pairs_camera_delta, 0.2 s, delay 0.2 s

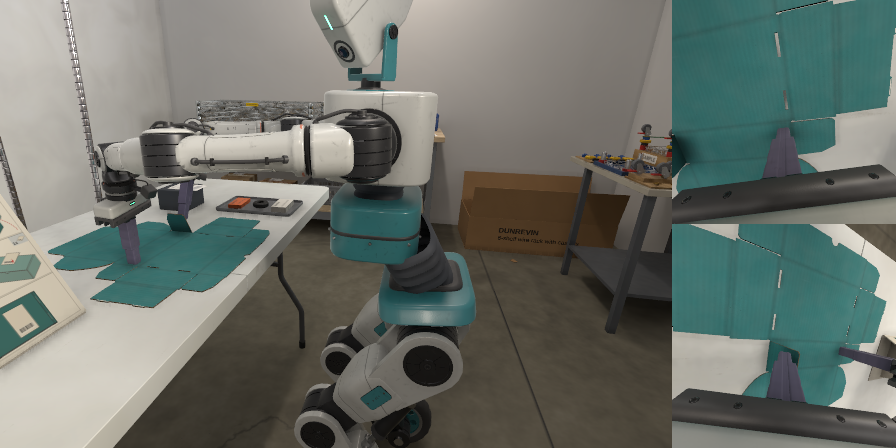R -455 -27 1126, -10 99 -8, -18 -10 -98, 0. L -501 85 940, -7 90 44, -21 42 -88, 0. Base. Camera 1157, 2 -94 -33

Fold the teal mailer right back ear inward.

R: position x=-8 y=+49 z=-15 rotation rx=-0.2 ry=+0.1 rz=-0.1 | L: position x=+1 y=+10 z=+5 rotation rx=+0.1 ry=+0.2 rz=-0.3 | base forward=+0 left=+0 turn_left=+0.0
